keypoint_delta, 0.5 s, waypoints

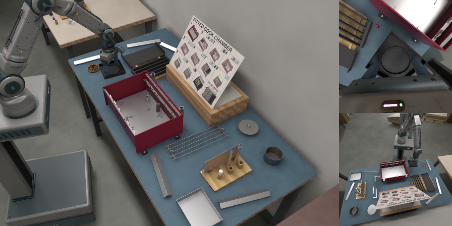R -315 1092 1331, 0 100 -1, -37 -1 -93, 87. Base. Camera 1252, 0 74 68, 100 0 0

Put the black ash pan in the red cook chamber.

R573446412489500494510501509
